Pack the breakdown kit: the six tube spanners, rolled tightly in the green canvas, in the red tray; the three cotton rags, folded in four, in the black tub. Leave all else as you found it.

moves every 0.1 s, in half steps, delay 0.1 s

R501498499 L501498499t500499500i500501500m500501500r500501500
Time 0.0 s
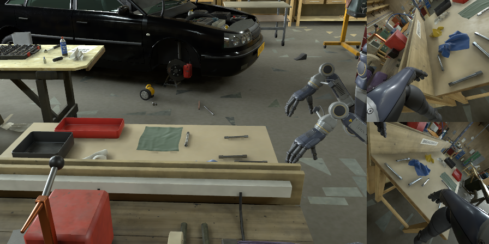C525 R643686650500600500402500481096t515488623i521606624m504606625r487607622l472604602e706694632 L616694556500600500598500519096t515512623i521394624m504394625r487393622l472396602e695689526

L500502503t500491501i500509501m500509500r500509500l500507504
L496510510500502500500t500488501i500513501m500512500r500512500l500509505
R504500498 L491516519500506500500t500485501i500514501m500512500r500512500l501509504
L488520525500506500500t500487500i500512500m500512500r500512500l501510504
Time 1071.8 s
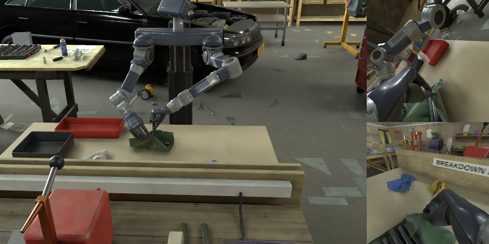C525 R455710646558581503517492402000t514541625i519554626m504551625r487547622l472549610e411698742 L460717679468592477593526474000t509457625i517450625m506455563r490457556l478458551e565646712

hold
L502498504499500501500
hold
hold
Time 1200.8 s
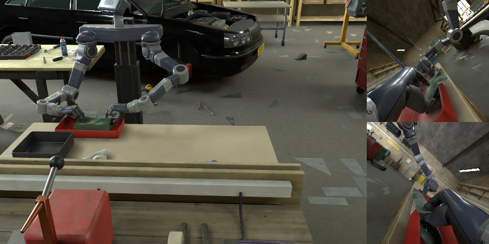C525 R353726726564576493576435495000t515537626i525552626m507551627r490540566l479539560e316712801 L394723723442581499581558486021t515479625i515427625m507457574r490460566l479461560e497671767

Rt501520493i497492497m498489494r500500498l500500498
Rt502529489i496489495m497486492r500500497l500500497
Rt502530488i496488495r500500497
Rr500500497l501501497
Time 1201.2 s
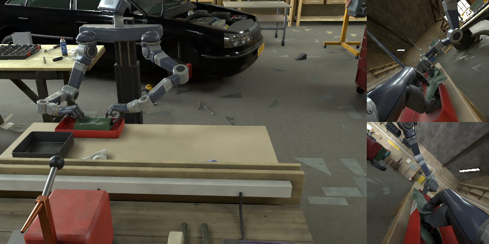C525 R353726726564576493576435495000t516537626i523552626m509551627r490540564l479539557e316712801 L394723723442581499581558486021t515479625i515427625m507457574r490460566l479461560e497671767

Rt502529488r500500497
Rr500500497l501501498
Rr500500497l500500498
Rl500500498 L499500501501500501500
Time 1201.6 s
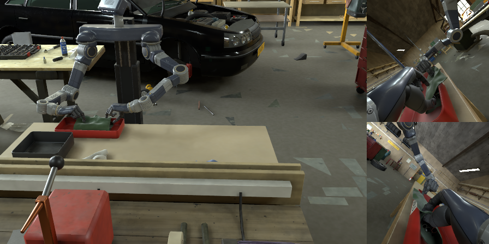C525 R353726726564576493576435495000t516537626i523552626m509551627r490540560l479540554e316712801 L394723723442581499581558486021t515479625i515427625m507457574r490460566l479461560e497671767

Rr500501497l500500498 L497502500
Rl500501498 L496504499500500503500
L494506497502500504500
Rr499501499 L494506497502498504500
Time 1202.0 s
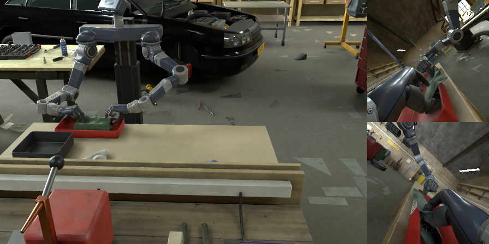C525 R353726726564576493576435495000t516537626i523552626m509551627r491541557l479541552e316712801 L394724722440580500580559487021t515479625i515427625m507457574r490460566l479461560e495673766

Rl500501499 L497504497502498504500
Rr499501499 L499504499
Rr500502499 L497504500501500501500
L497502500
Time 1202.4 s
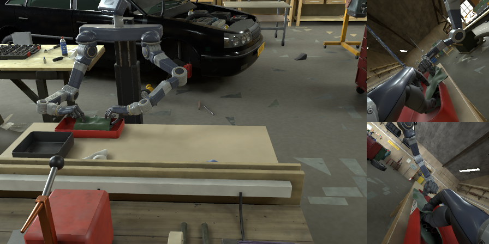C525 R353726726564576493576435495000t516537626i523552626m509551627r490542556l478542551e316712801 L393725721439579500578561488021t515479625i515427625m507457574r490460566l479461560e494675766

L497500500
hold
hold
hold
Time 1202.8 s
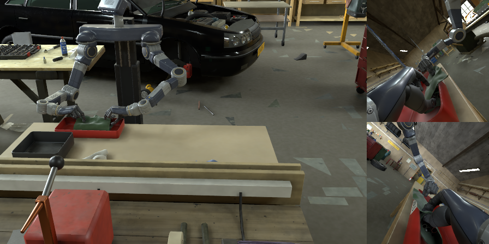C525 R353726726564576493576435495000t516537626i523552626m509551627r490543556l478542551e316712801 L392726721438579501578561489021t515479625i515427625m507457574r490460566l479461560e494675766

R499498501 L499498504
R496498502 L497498506500502500500
R492498503499500501500 L497498506500502497500
R490498502 L496498507500502497500
R490498502 L495498509500502497500
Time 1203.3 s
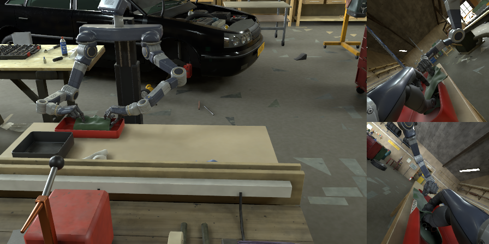C525 R351726726564576492576436495000t516537626i523552626m509551627r490543556l478542551e315712801 L391725722439580501579560488021t515479625i515427625m507457574r490460566l479461560e493674766

R490500502 L495498509501502496500
R489500503 L496498507501502496500
R489498503501498501500 L496498507501502496500
R490498502e486490495 L495498509500502497500
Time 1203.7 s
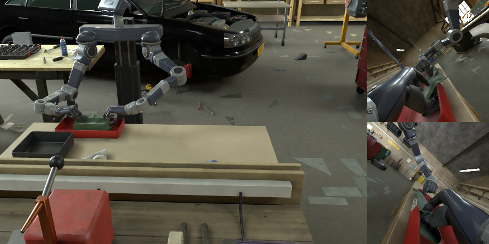C525 R349726726564577493576436495000t516537626i523552626m509551627r490543556l478542551e314711800 L391725723442581503581558487021t515479625i515427625m507457574r490460566l479461560e493672764

R492498500 L495498509500502497500
R493500502499500501500
R496498502 L499498504
R497498503
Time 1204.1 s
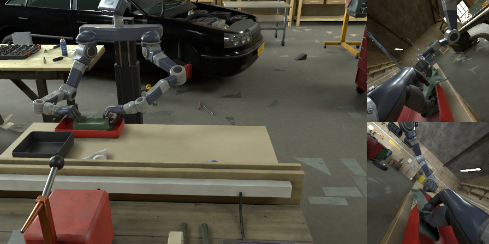C525 R348727726563577493577436496000t516537626i523552626m509551627r490543556l478542551e313710800 L390725724443582504581557486021t515479625i515427625m507457574r490460566l479461560e493672764

hold
hold
L499498501
hold
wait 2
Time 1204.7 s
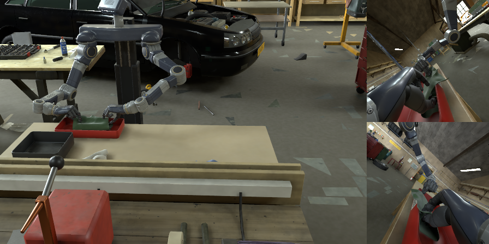C525 R347727726563577493577436496000t516537626i523552626m509551627r490543556l478542551e313710800 L390725724443582504581557487021t515479625i515427625m507457574r490460566l479461560e493672764

hold
R499498501
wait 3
L499500504500500497500t500508500i500492500
L496500504498502493500
L492500506498502490500
L490502507498500490500
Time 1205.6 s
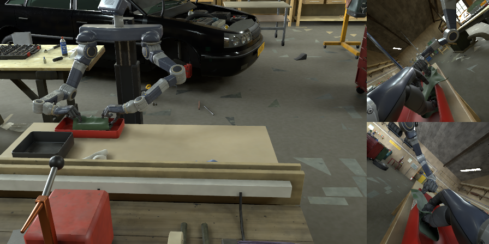C525 R347727726563577493577436496000t516537626i523552626m509551627r490543556l478542551e312710800 L389725725447585504583553486032t515486625i515420625m507457574r490460566l479461560e492669762

L490504507500498492500
L490506505
L492506506
L493506505500498500500
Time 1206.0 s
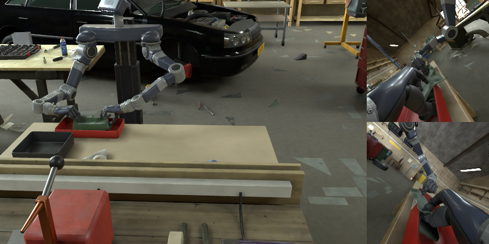C525 R347727726563577493577436496000t516537626i523552626m509551627r490543556l478542551e312710800 L387727726450587503586550486033t515486625i515420625m507457574r490460566l479461560e491668761

L492504503
L490504505
L490502505499498501500
L489500503
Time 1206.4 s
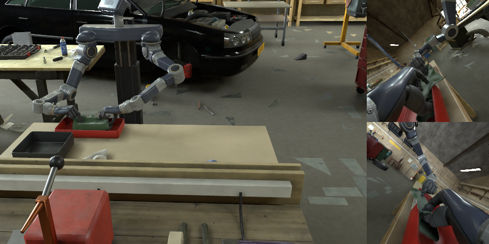C525 R347727726563577493577436496000t516537626i523552626m509551627r490543556l478542551e312710800 L385728726450586502586550487033t515486625i515420625m507457574r490460566l479461560e490669761

L489498503
L489498503501498501500
L489496503500498503500
L492494503500498503500
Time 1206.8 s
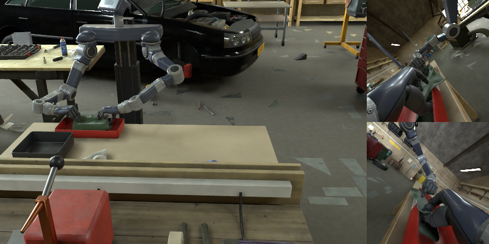C525 R347727726563577493577436496000t516537626i523552626m509551627r490543556l478542551e312710800 L382728726449586502585551488034t515487625i515420625m507457574r490460566l479461560e489670760

L493492502502500504500
L494492503500500506500t500499499
L497494503
L499496501500500503500
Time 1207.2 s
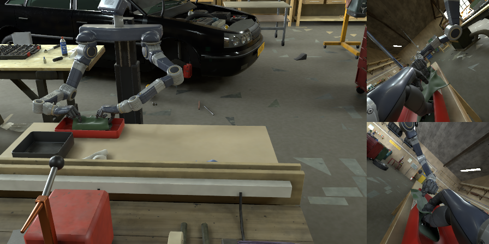C525 R347727726563577493577436496000t516537626i523552626m509551627r490543556l478542551e312710800 L381726727446584502584554489033t515487624i515420625m507457574r490460566l479461560e489671761

hold
hold
Lt500500501
hold
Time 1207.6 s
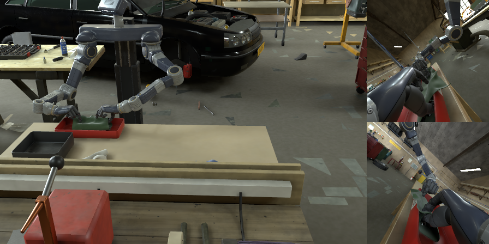C525 R347727726563577493577436496000t516537626i523552626m509551627r490543556l478542551e312710800 L381726726446584502583554489033t515487624i515420625m507457574r490460566l479461560e489671761

hold
hold
L503500503499500501500t500498500i500503500
L504500504499500504500t500495500i500505500
L506502505500502506500i500505500
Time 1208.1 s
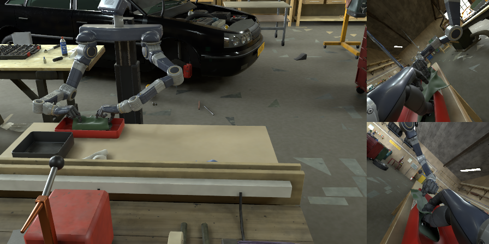C525 R347727726563577493577436496000t516537626i523552626m509551627r490543556l478542551e312710800 L381726726445584502583555489031t515486625i515421625m507457574r490460566l479461560e489672762

L507502504500504506500t500495500i500505500
L506502503500504506500t500496500i500505500
L504502504500504506500t500495500i500505500
L504502504502502504500t500495500i500505500
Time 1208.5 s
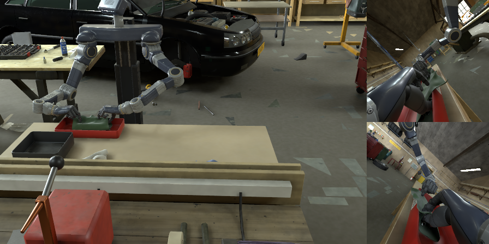C525 R347727726563577493577436496000t516537626i523552626m509551627r490543556l478542551e312710800 L382727727442581503580558487023t515481625i515428625m507457574r490460566l479461560e489675763

L504502504502502504500t501495500i500505500
L506502503500504506500t501494500i500505500
L506502503500504506500t501494500i500505500
L504504501502504504500t501494500i500506500
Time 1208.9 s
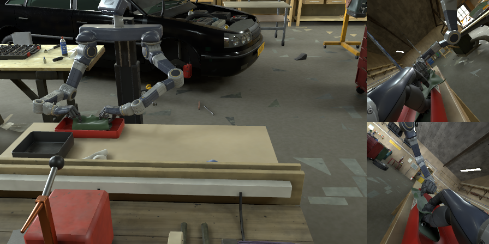C525 R347727726563577493577436496000t516537626i523552626m509551627r490543556l478542551e312710800 L383727727439579505578561485015t514475625i515433626m507457574r490460566l479461560e489677764

L504504501502504504500t501493500i500506500
L503502503500504506500t501494500i500506500
L504502501500502506500t502493500i501506500
L504504501502502504500t501493500i501507500
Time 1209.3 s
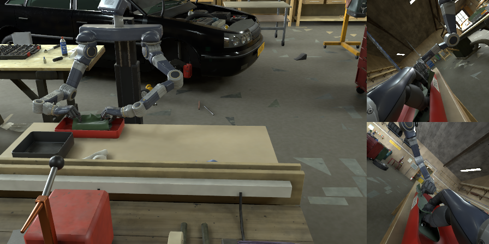C525 R347727726563577493577436496000t516537626i523552626m509551627r490543556l478542551e312710800 L384728727436576508574565484004t514468625i516441626m507457574r490460566l479461560e488679764

L504504501502504504500t501493499i501507499
L503502503500504506500t501493499i501507499
L504502501500504506500t502493500i501507499
L506504500503502506500t501499500
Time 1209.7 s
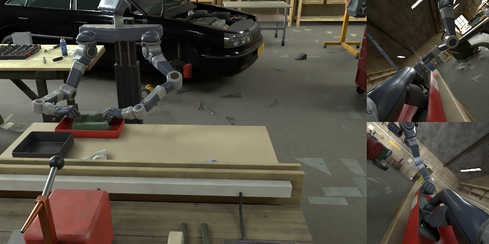C525 R347727726563577493577436496000t516537626i523552626m509551627r490543556l478542551e312710800 L385729727433574510572567482000t514462625i516446626m507457574r490460566l479461560e487681764

L504504501502502504500i501507498
L503502503500502503500t501491497i501509497m500500499l500500499
Lt502487496i502512496m500500498r500499498l500500498
Lt502487496i502512496m500500497r500500497l500500497
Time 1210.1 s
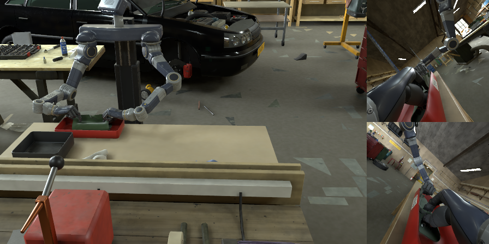C525 R347727726563577493577436496000t516537626i523552626m509551627r490543556l478542551e312710800 L385729727431572512570570482000t514461625i516446626m507457574r490460566l478461559e486683765

Lt502486496i503514495m500500497r500500497
Lt502485495i503515494m500500497r500499497l501500498
Lt502484495i502517494m500500497r500499498l501499498
Lt501487496i501514495
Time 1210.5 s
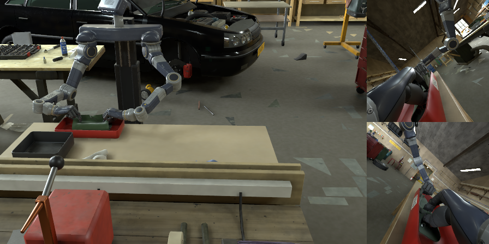C525 R347727726563577493577436496000t516537626i523552626m509551627r490543556l478542551e312710800 L385730727431572511570569482000t515460625i517446626m507457570r490459562l479460556e486683765

Lt502491497i502511496
L501500501t502488496i502512496
Lt502487496i502513496
Lt502485495i502514495
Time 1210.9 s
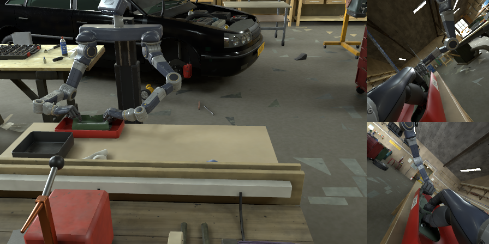C525 R347727726563577493577436496000t516537626i523552626m509551627r490543556l478542551e312710800 L385729727431572512570569482000t514461625i516447626m507457569r490459561l479460555e486682765

Lt502484495i502515495
Lt502484494i503517494r500500499
Rt503533485i497485493m496483490 Lt502483494i503518493
R500498500t503534485 L501498499500500497500t503481493i504519493m500500499l500500499
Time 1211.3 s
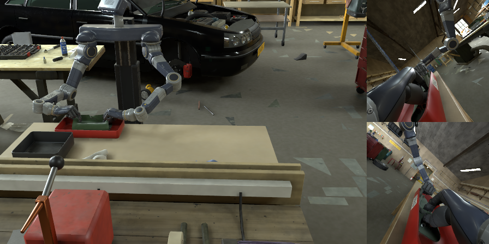C525 R347727726563577493577436496000t516537626i524552626m509551627r490543556l478542551e312710800 L385730727431572512570569482000t514460625i516447626m507457569r490459561l479460555e486683765

R500496497t503534484 L501494496500498497500t503480493i504520492
R498496496499500499500i493490496 L500492494500496497500t503479492i504521491m500499498r500499498l500500499
R498496496 L500490494t502482493i503518493m500500497l500499498
R500496494i494489495 L501492493501498496500t502484494i503517494m500500497r500499497
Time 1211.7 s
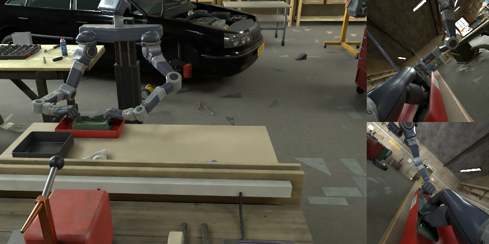C525 R347726725564577493577436496000t514540625i525550625m506551627r490543556l478542551e312709799 L385729725433573511571568483000t514460625i517446626m507456567r490459559l478459554e486681764

R500496494t504532485i496485493 L501492493501496496500m500500497l500499498
R500496494 L501492493m500499498r500499498
R501496496i495486493 L501492493501498499500l500500499
R501496496i494488494 L501492493500496497500m500499499
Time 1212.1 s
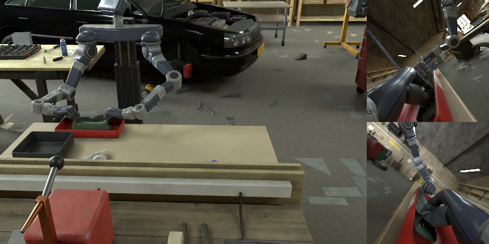C525 R347726723564577493577436496000t515540625i526549625m506551627r490543556l478542551e312708797 L385727723434575510573567485000t511459624i517447626m507456563r490458557l478458552e486679763

R498496496 L500494492
R498494496 L501494493499498499500
R500494494i497484493 L501492493499498499500
R500494494 L500492492499496499500
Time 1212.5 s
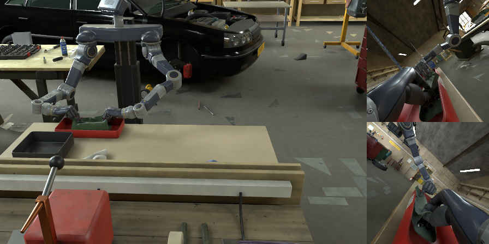C525 R347725722564577493577436496000t514541625i522552626m505551627r490543556l478542551e312707796 L385726721435576508575565487000t511459624i517447626m507455563r490457556l478458551e486678762

R500496494 L500494492
R500496494 L501494493501498499500
R500496494 L503494494500498497500
L501496496499498499500
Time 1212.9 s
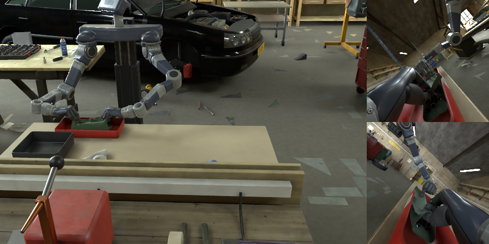C525 R347724720564577493577436496000t514541625i522553626m505551627r490543556l478542551e311706794 L385725719436576507576564488000t511459624i517447626m507455563r490457556l478458551e486677762

R500496500
hold
L501498501
hold
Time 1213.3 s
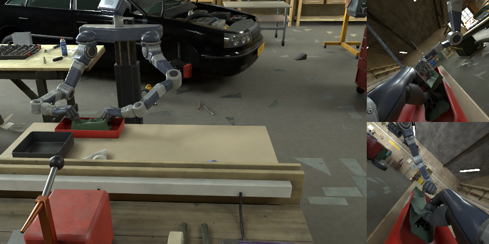C525 R347724720564577493577436496000t514541625i522553626m505551627r490543556l478542551e311706794 L385725719436577506576564488000t511459624i517447626m507455563r490457556l478458551e486677762

hold
hold
L501496501500498500500
R500496500 L501496499
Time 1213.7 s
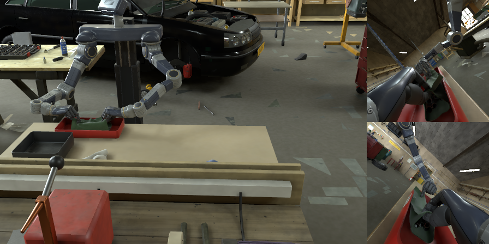C525 R347724720564577493577436496000t514541625i522553626m505551627r490543556l478542551e311706794 L385725718436577506576564489000t511459624i517447626m507455563r490457556l478458551e486677762

R500494500 L501494499500498500500
R500492497501502499500 L500492497500498500500
R500492497 L501490496500498500500
R500492497 L503490497500498500500
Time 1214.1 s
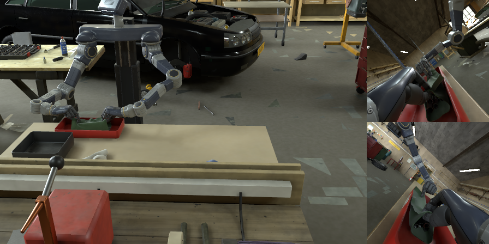C525 R347723719564576493576435495000t514541625i522553626m505551627r490543556l478542551e311706794 L385724717436577505576564490000t511459624i517447626m507455563r490457556l478458551e487676762

L503492497500498500500
R500492500 L501492496500496500500
R500492500 L500490497
R501492499 L501490499
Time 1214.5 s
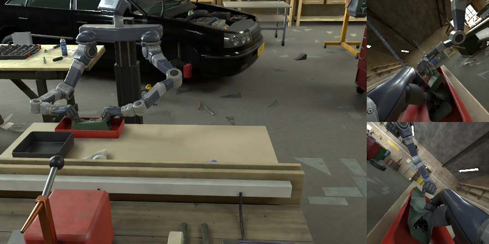C525 R347722718564576493576435495000t514541625i522553626m505551627r490543556l478542551e311705793 L385722716436577504576564492000t511459624i517447626m507455563r490457556l478458551e487675762

R500492497 L503492497500498500500
R499490499 L503492497
R500490500 L501490499
R500490500 L500490500t506484494i503517493
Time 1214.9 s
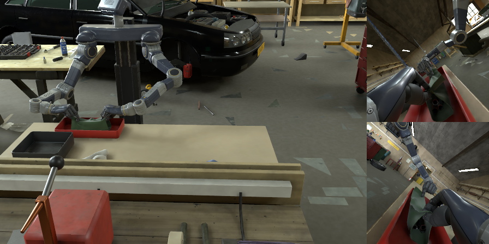C525 R347721717564576493576435495000t514541625i522553626m505551627r490543556l478542551e311705792 L385721715436577504576564493000t511459624i517447626m507455563r490457556l478458551e487674761

R500492500 L500490500500498500500t505485495i502516494
R500492500 L501490499
Lt504483493i500518492
R499494501 L501494501t506484494i503518493
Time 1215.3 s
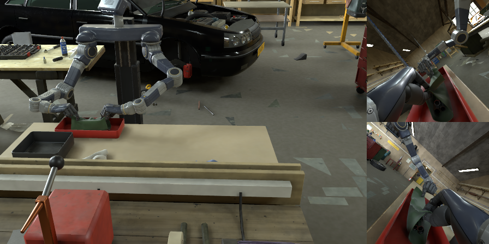C525 R347719717564576493576435495000t514541625i522553626m505551627r490543556l478542551e311704792 L385719715436577503576564493000t510459624i516447626m507455563r490457556l478458551e488674761

L501496501t507481493i504520492
Lt505479492i501523490
R500498503 Lt505476490i499524488
Lt508474488i504527486
